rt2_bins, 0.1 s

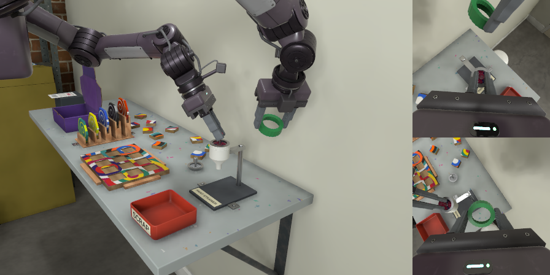R 609 -334 222, 19 42 -88, 90 -44 -2, 60. L 519 -243 181, 37 -39 -85, -73 -69 0, 13. Camera 27 -866 474, 55 76 -36, 82 -58 3

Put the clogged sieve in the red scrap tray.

0 128 128 128 128 128 128 129 128 128 133 128 129 128 237
